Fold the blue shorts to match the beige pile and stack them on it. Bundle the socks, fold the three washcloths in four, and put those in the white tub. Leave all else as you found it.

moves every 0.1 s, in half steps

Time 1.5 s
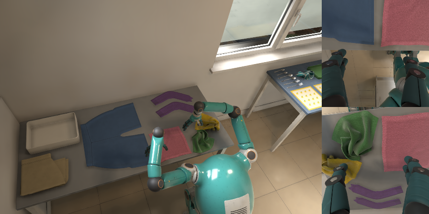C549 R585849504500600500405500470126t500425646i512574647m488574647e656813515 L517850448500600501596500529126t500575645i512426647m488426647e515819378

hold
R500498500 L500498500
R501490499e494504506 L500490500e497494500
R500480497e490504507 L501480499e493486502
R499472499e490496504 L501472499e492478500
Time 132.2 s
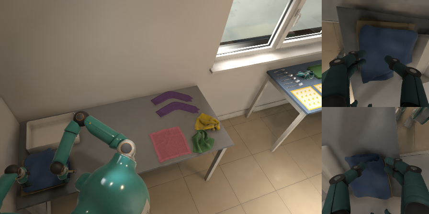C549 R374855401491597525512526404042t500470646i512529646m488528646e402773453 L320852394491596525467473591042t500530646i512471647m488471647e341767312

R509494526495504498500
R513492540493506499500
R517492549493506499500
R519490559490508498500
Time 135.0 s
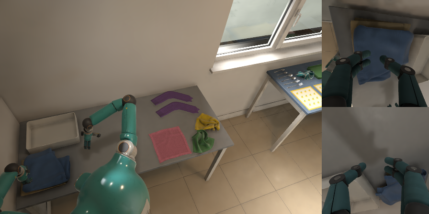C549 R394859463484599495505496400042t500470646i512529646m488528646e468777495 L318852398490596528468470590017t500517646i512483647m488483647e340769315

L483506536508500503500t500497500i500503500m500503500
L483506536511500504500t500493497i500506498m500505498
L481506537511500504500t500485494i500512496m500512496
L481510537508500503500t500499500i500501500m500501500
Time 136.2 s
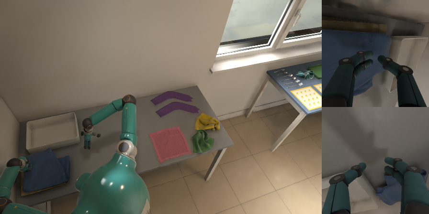C549 R394859463484599495505496400042t500470646i512529646m488528646e468777495 L306859422483587546470451582010t500514645i512487647m488487646e340783329

L482518534511500504500
L481520532511500504500
L483522531511500504500
L484526529511500504500
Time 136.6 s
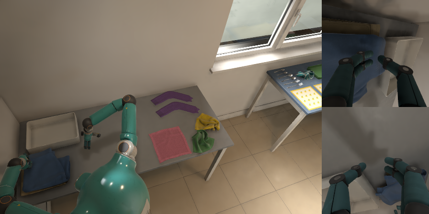C549 R394859463484599495505496400042t500470646i512529646m488528646e468777495 L303863428481583552472445578010t500514645i512487647m488487646e340790333

L484528524511500504500
L490536517508500503500
L494538511
L496538506503500501500
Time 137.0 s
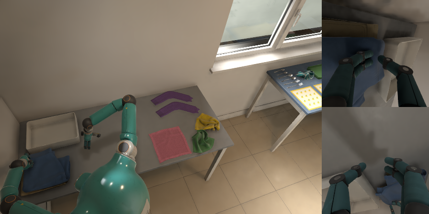C549 R394859463484599495505496400042t500470646i512529646m488528646e468777495 L300870433480580557473439575010t500514645i512487647m488487646e341798336

L499534503
L501528502
L501520502
L501512502
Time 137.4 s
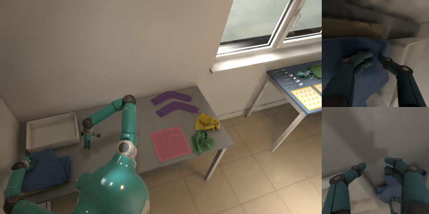C549 R394859463484599495505496400042t500470646i512529646m488528646e468777495 L300876434479579558473439574010t500514645i512487647m488488646e342802338

hold
hold
Lm500498501
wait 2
L500496500
L498490501
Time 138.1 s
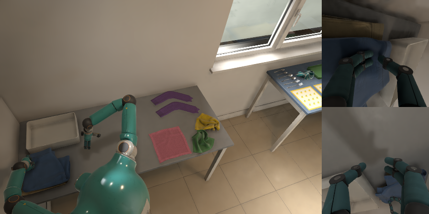C549 R394859463484599495505496400042t500470646i512529646m488528646e468777495 L300877434479579557473439574010t500514646i512487647m488488647e342802338

L496484502503500501500
L497480503m500498500
L496478506503500503500m500499500
L493478510m500500499
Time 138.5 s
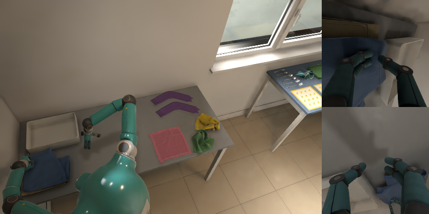C549 R394859463484599495505496400042t500470646i512529646m488528646e468777495 L299873435479578559473437573011t500514646i512487647m488486647e342800337

L489486514503500501500m500501500
L485494520
L484502522
L485506522
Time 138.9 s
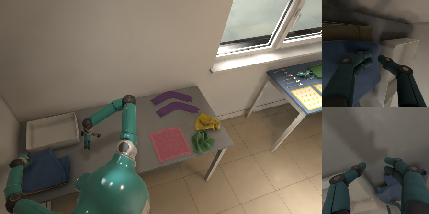C549 R394859463484599495505496400042t500470646i512529646m488528646e468777495 L297871438478577560474436573010t500514646i512487647m488487647e344803341

L493516514
L498524505
L498524501
L498522501
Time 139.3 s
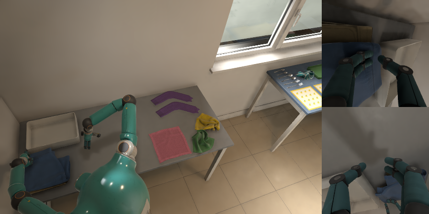C549 R394859463484599495505496400042t500470646i512529646m488528646e468777495 L295875440478577560474436573010t500514646i512487647m488487647e346807345

L501518502
L500516500
hold
hold
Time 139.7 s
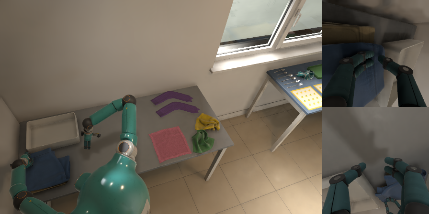C549 R394859463484599495505496400042t500470646i512529646m488528646e468777495 L295877440478577560474436572008t500514646i512489646m488490646e347809346

Li500497501m500496501
Li500496501
L501504502t500504500i500491502m500490502
L502492499t500512500i500480502m500480502
L504478498496500500500t500514500i500475501m500475501
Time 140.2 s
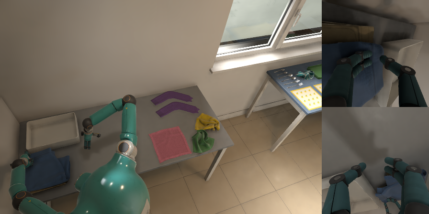C549 R394860463484599495505496400042t500470646i512529646m488528646e468777495 L295876440478577560474437573024t500522646i512481646m488481646e347808345

L506462493492500497500i500476500m500476500
L512450488489500496500i500483500m500482500
L519440483487506499500i500497500m500495500
L528440479481512502500i500507500m500506500e493432488
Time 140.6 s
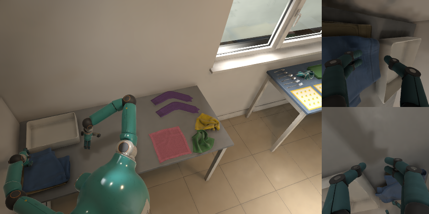C549 R394859463484599495505496400042t500470646i512529646m488528646e468777495 L299865437481583553475444579049t500529646i512463647m488462646e344798343

L537446475478516501500i500509500m500510500
L543450473477516502500i500507500
L547462468477516502500
L550462469479516503500
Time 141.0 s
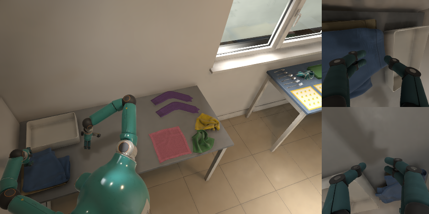C549 R394860463484599495505496400042t500470646i512529646m488528646e468777495 L307856432484589542485456588041t500529646i512471647m488471646e343785340

L554468468481516502500
L557474466483514501500
L559480465483514501500
L557482466483512501500
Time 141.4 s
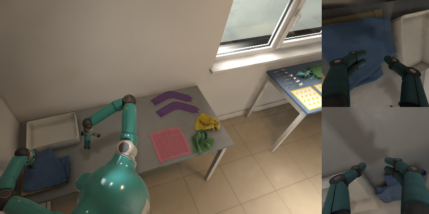C549 R394859463484599495505496400042t500470646i512529646m488528646e468777495 L319850424487594532496467594040t500529646i512472647m488471646e343774335

L554488468486510502500
L549494472487510501500
L541498478489508500500
L530498485493506499500
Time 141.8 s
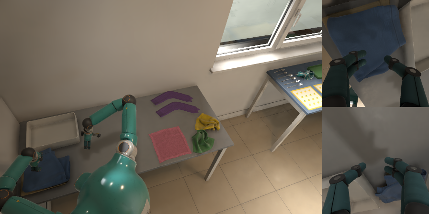C549 R394859463484599495505496400042t500470646i512529646m488528646e468777495 L331848417487596523504477597040t500529646i512472647m488471646e344768333

L518500490496504500500
hold
hold
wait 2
B500500499
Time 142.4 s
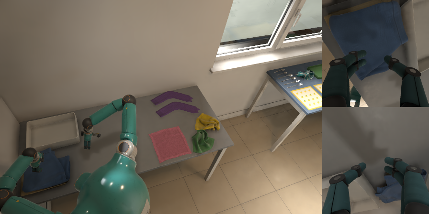C549 R394859463484599495505496400042t500470646i512529646m488528646e468777495 L332848416488597522505478597040t500529646i512472647m488471646e344768333

B499499494
B498496484
B496493472
B494491460
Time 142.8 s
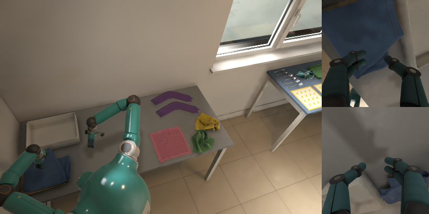C549 R402859467484599496499496400042t500470646i512529646m488528646e475776495 L337848425489597523511478597040t500529646i512472647m488471646e345768338

B492489450
B491487442
B490485435
B490484428
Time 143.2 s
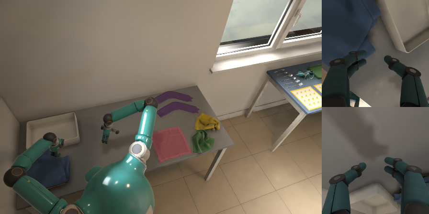C549 R428859477483599499481496402042t500470646i512529646m488528646e504776491 L357848447493597524528478593040t500529646i512472647m488471646e348768360

B489483424
B488483422
B488483422
B488483424
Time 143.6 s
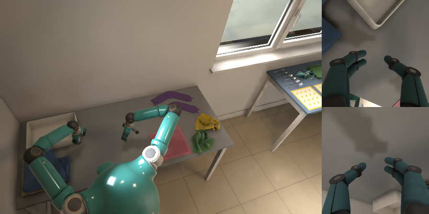C549 R465859483483599503459496409042t500470646i512529646m488528646e541776479 L389848470499597525549478584040t500529646i512472647m488471646e359768387

B489484427
B490485432
B491486438
B492488447
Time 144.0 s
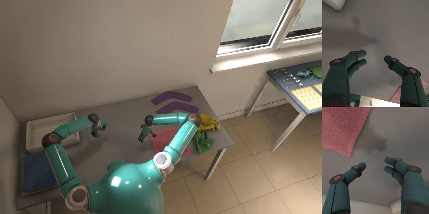C549 R496859481484599506442495419042t500470646i512529646m488528646e571777462 L419848484504597525565479573040t500529646i512472647m488471646e374768409

B493491457
B495493467
B497495478
R497500501500500500500 B499498490
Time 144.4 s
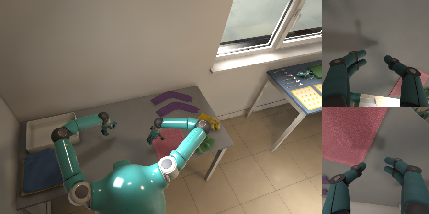C549 R509859478485599507435495424042t500470646i512529646m488528646e584776450 L433848487506597525571478567040t500529646i512472647m488471646e383768419

B500499498
B501497501
B501494501
B501492500
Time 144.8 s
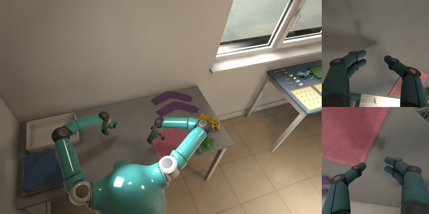C549 R510859479485599507435496424042t500470646i512529646m488528646e585777451 L433848488507597525571478567040t500529646i512472647m488471646e384768419

B501490500
B502487500
B502485500
B502483500
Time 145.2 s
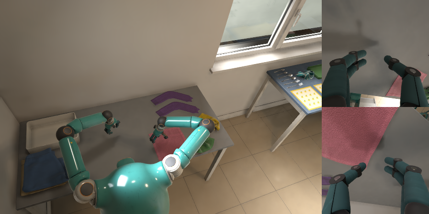C549 R515859482485599507435496424042t500470646i512529646m488528646e590777453 L439848491507597525571478567040t500529646i512472647m488471646e389768422

B503480500
B503478500
B504477500
B504475500
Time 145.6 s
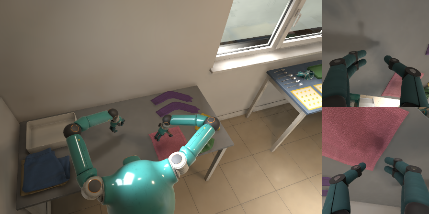C549 R524859486485599507435495424042t500470646i512529646m488528646e598777457 L447848496506597525571478567040t500529646i512472647m488471646e397768426

B504473500
B504471500
B504469500
B505467500
